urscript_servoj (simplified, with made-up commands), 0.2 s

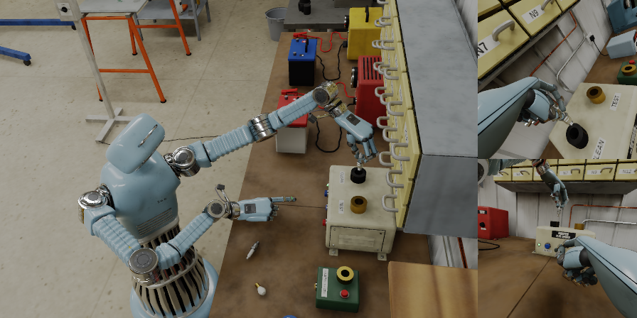R joints 96 15 -73 103 -153 40 -81, 397 370 67, -29 54 -79, 65 71 25, 0, tips 34 119 86, 32 167 127, 6 62 69, -10 58 62, -21 57 57. L joints 82 92 -19 47 76 -85 -14, 555 628 271, 1 0 -100, -97 -22 -1, 0, tips 17 -79 125, 27 -95 127, 6 -91 126, -10 -64 58, -22 -62 51. Torso joints 262. Camera 1280 -238 1283, -65 36 -67, 56 82 -10
right: servoj([1.6709, 0.2612, -1.2810, 1.7961, -2.6638, 0.7024, -1.4217])
right: rq_move(255)
right: set_thumb([0.034, 0.119, 0.086])
right: set_index([0.032, 0.167, 0.127])
right: set_middle([0.006, 0.062, 0.069])
right: set_ring([-0.010, 0.058, 0.062])
right: set_little([-0.021, 0.057, 0.057])
left: servoj([1.4357, 1.6141, -0.3320, 0.8134, 1.3264, -1.4779, -0.2396])
left: rq_move(255)
left: set_thumb([0.017, -0.079, 0.125])
left: set_index([0.027, -0.095, 0.127])
left: set_middle([0.006, -0.091, 0.126])
left: set_ring([-0.010, -0.064, 0.058])
left: set_little([-0.022, -0.062, 0.051])
set_torso([0.262])

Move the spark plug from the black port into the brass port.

right: servoj([1.6690, 0.3934, -1.2688, 1.9248, -2.6100, 0.7009, -1.4331])
right: set_thumb([0.035, 0.119, 0.086])
right: set_ring([-0.010, 0.059, 0.063])
right: set_little([-0.020, 0.057, 0.057])
left: servoj([1.4445, 1.5634, -0.3457, 0.9024, 1.2809, -1.4487, -0.1319])
left: set_thumb([0.017, -0.086, 0.121])
left: set_index([0.024, -0.087, 0.124])
left: set_middle([0.006, -0.087, 0.124])
left: set_little([-0.021, -0.062, 0.051])
